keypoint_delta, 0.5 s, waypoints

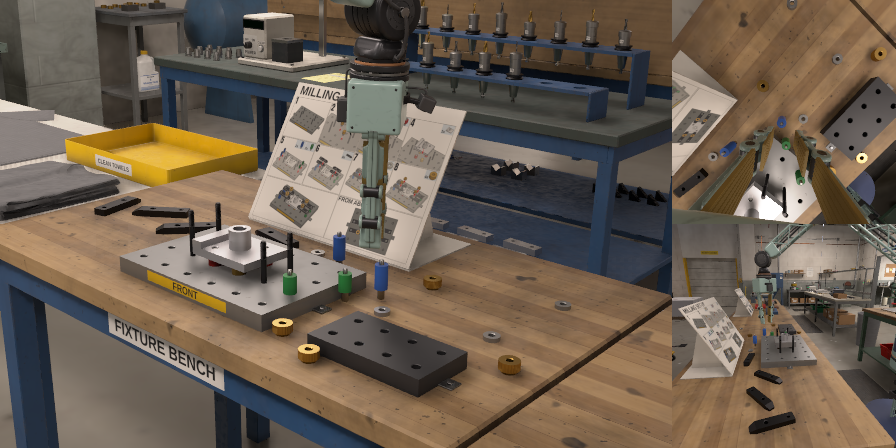R 62 462 1360, -2 100 -1, -15 -1 -99, 40. Camera 1436, 0 32 95, 100 -1 0

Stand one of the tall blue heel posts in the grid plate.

R515517503504499502504500502
